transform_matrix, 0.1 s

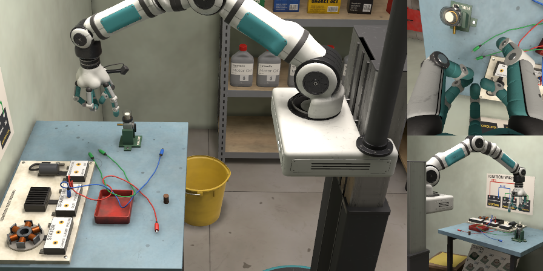R 703 -199 189, -3 -4 -100, 68 73 -5, 18, tips 0 -17 132, 64 -21 153, 10 13 132, -10 13 133, -11 -3 143. Base. Camera 377 1340 1145, -1 -82 -57, -100 0 1
matrix: -0.729 0.683 -0.035 0.703 0.684 0.728 -0.038 -0.199 0.000 -0.051 -0.999 0.189; gripper: 0.018; thumb: 0.000 -0.017 0.132; index: 0.064 -0.021 0.153; middle: 0.010 0.013 0.132; ring: -0.010 0.013 0.133; little: -0.011 -0.003 0.143
base: 0.000 0.000 0.000

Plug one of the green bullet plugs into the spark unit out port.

matrix: -0.729 0.683 -0.035 0.703 0.684 0.728 -0.038 -0.200 0.000 -0.052 -0.999 0.168; index: 0.049 -0.016 0.154; middle: 0.010 0.014 0.132; little: 0.001 0.001 0.135
